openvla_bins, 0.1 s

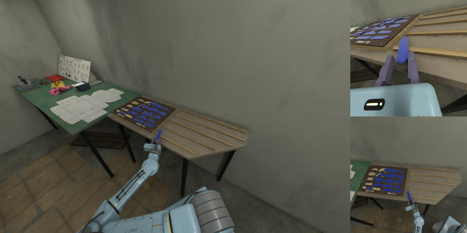R -107 156 783, 13 -62 78, 99 8 -10, 31. Head -26 38. Camera 619, 0 -79 -62

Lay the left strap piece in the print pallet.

128 128 128 128 128 128 62 128 128
